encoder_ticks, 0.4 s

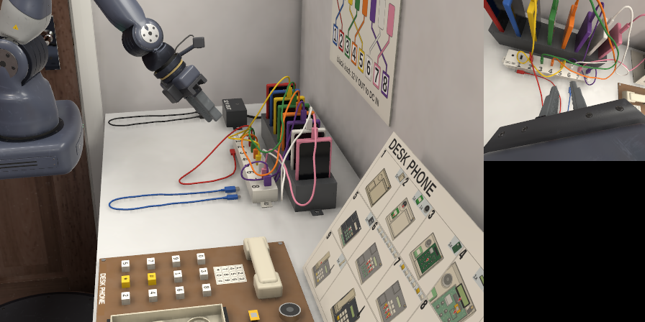R joints 18 25 121 -51 -6 6, 471 -114 961, 61 -11 -78, 34 -85 39, 25. Torso joints 532. Base. Camera 312 -1496 1535, 14 88 -44, 99 -17 -1
2254,2327,3427,1469,1976,2113,25,532,0,0,2048

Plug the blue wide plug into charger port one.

2404,2398,3453,1455,1790,2236,25,531,0,0,2048
